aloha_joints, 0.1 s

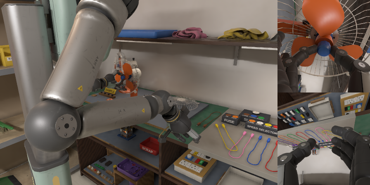R joints -47 23 0 134 -1 -47 -66, 350 -279 947, 64 0 -77, 0 100 0, 29, tips 0 -24 145, 23 23 147, 0 22 147, -23 23 147. L joints -22 51 -39 106 67 -7 -137, 463 432 1020, 96 29 -2, 1 5 100, 19, tips 0 20 144, 23 -78 145, 0 -17 146, -23 -78 145. Torso joints 911. Base. Camera -213 -765 1369, 53 79 -31, 82 -57 -2
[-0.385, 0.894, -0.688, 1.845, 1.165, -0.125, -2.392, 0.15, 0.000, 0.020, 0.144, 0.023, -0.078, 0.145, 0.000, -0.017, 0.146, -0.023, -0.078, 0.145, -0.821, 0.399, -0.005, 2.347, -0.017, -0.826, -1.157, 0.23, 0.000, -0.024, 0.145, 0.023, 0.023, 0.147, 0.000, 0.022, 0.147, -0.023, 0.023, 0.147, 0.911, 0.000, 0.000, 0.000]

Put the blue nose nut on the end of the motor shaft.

[-0.380, 0.895, -0.691, 1.839, 1.166, -0.122, -2.432, 0.03, 0.000, -0.005, 0.133, 0.023, -0.078, 0.145, 0.000, 0.017, 0.127, -0.023, -0.078, 0.145, -0.820, 0.399, -0.005, 2.347, -0.017, -0.827, -1.158, 0.24, 0.000, -0.024, 0.145, 0.023, 0.023, 0.147, 0.000, 0.022, 0.146, -0.023, 0.023, 0.146, 0.911, 0.000, 0.000, 0.000]
